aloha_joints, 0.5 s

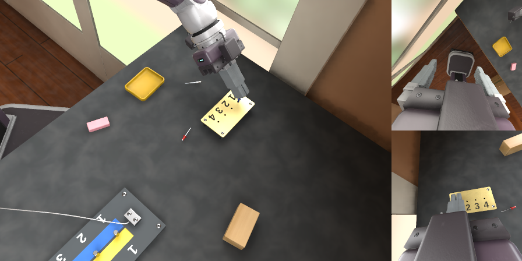R joints -19 79 20 27 -64 44 101, 710 -115 860, 58 -46 -67, -62 -78 0, 1. L joints -9 26 17 98 0 39 9, 456 128 991, 0 0 -100, 0 -100 0, 94. Torso joints 745. Camera 588 -531 1405, 5 49 -87, 100 4 8
[-0.154, 0.446, 0.298, 1.718, -0.001, 0.679, 0.154, 1.00, -0.330, 1.376, 0.349, 0.466, -1.111, 0.775, 1.769, 0.01, 0.745]

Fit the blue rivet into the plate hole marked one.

[-0.153, 0.447, 0.298, 1.718, -0.001, 0.679, 0.154, 1.00, -0.331, 1.397, 0.341, 0.454, -1.113, 0.775, 1.771, 0.00, 0.744]
